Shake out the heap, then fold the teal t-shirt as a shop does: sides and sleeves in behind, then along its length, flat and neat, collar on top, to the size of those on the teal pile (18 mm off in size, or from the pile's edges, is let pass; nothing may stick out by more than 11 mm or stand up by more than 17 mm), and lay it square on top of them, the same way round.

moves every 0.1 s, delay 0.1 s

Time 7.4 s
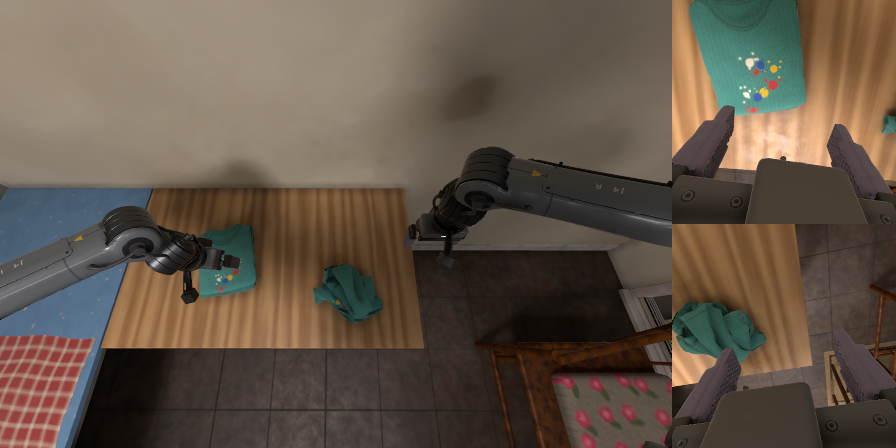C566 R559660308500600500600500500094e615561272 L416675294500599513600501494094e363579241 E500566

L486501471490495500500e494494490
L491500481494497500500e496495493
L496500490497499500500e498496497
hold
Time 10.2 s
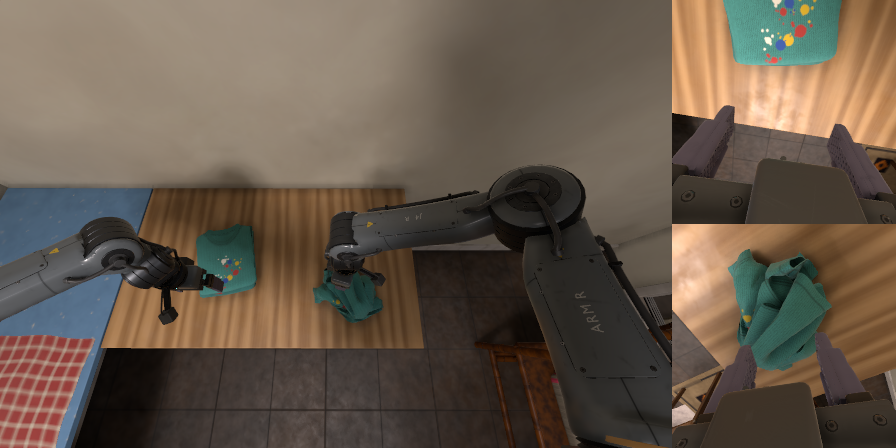C566 R505691292500600500526500597060e564576289 L410676282500600500600500500094e361576237 E500566

hold
hold
R492508499500493500495
R485516498500487500500
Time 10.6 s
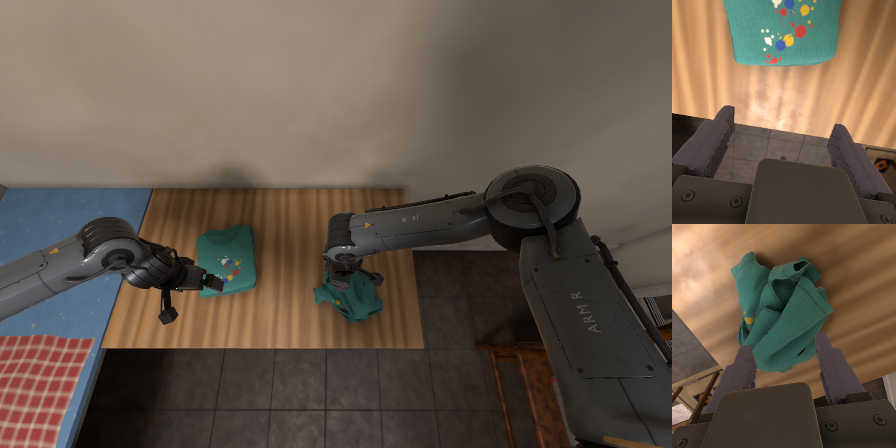C566 R504692293500600500521500598060e562578289 L410676282500600500600500500094e361576237 E500566

R481519497500485500500
R482518497501485500500
R482517498501486500500
R481517498500486501500e483517495
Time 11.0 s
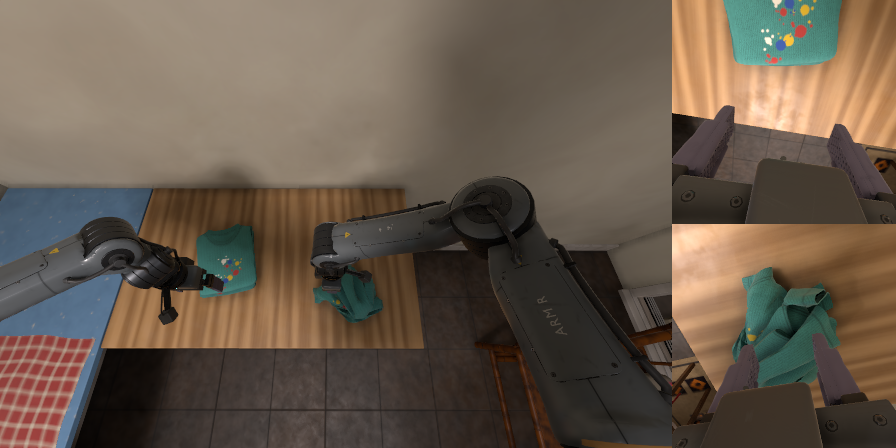C566 R496700291500600500499500600055e552583288 L410676282500600500600500500094e361576238 E500566

R481518498500485500500e486524492
R483518497500485500500e486524491
R481517497500485500500e484519491
R484517498501487500500e484518491
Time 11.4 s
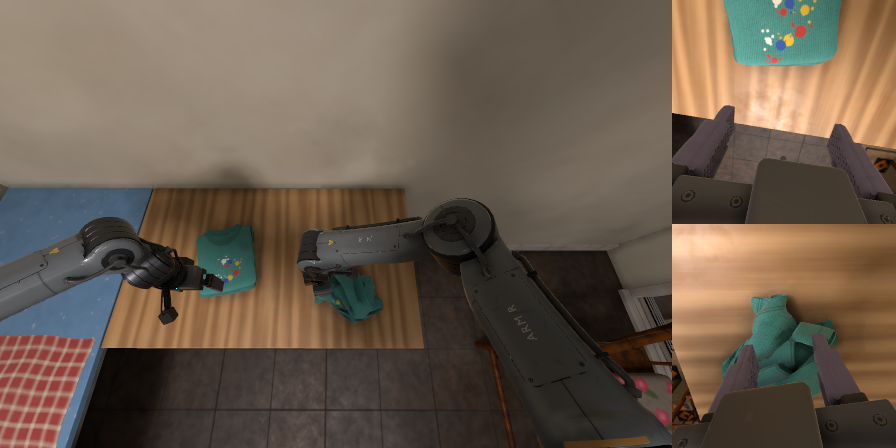C566 R487708290500600500476500597055e545593284 L410676282500600500600500500094e361576237 E500566

R490510499501492500500e491511494
R497503500
R500500501
hold
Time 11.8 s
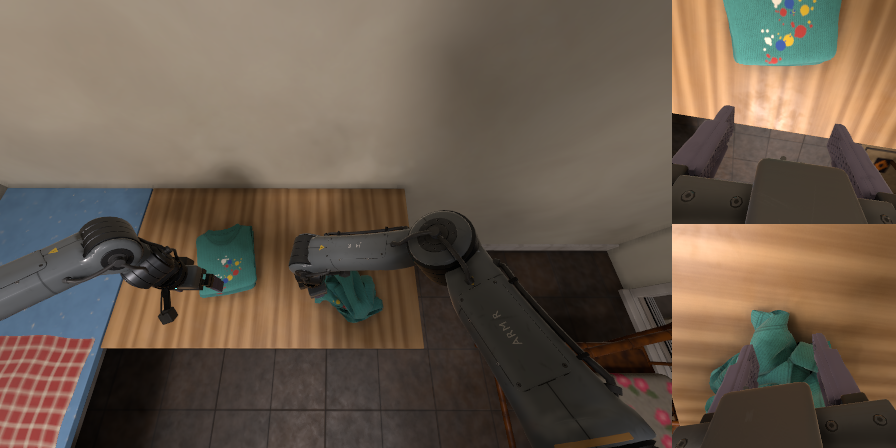C566 R485711290500600501469499595055e542596282 L410676282500600500600500500094e361576237 E500566

R500501500
R501508501500499501500e502509497
R501515502499498500500e503517493
R502518502499497500500e501520492
R502518502500497500500e501518491
